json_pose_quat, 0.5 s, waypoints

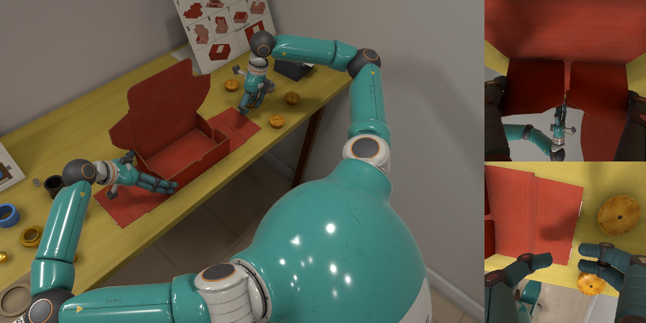R 509 -266 55, 1 11 -99, 24 -97 -10, 30, tips 0 -24 130, 12 24 131, -12 23 131. L 519 103 44, 0 -79 -61, 100 0 0, 126, tips 0 86 138, 12 -81 142, -12 -84 140. Base. Camera -80 407 883, 42 -47 -78, -70 -71 5
{"right": {"position": [0.509, -0.266, 0.055], "rotation": [0.053, -0.992, -0.118, -0.013], "gripper": 0.030, "thumb": [0.000, -0.024, 0.130], "index": [0.012, 0.024, 0.131], "middle": [-0.012, 0.023, 0.131]}, "left": {"position": [0.519, 0.103, 0.044], "rotation": [0.310, 0.635, 0.636, -0.310], "gripper": 0.126, "thumb": [0.000, 0.086, 0.138], "index": [0.012, -0.081, 0.142], "middle": [-0.012, -0.084, 0.140]}, "base": [0.000, 0.000, 0.000]}

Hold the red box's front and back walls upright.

{"right": {"position": [0.505, -0.265, 0.045], "rotation": [0.054, -0.991, -0.122, -0.012], "thumb": [0.000, -0.024, 0.129], "index": [0.012, 0.023, 0.130]}, "left": {"position": [0.507, 0.104, 0.040], "rotation": [0.311, 0.637, 0.636, -0.306], "thumb": [0.000, 0.068, 0.146], "index": [0.012, -0.054, 0.151], "middle": [-0.012, -0.079, 0.143]}}
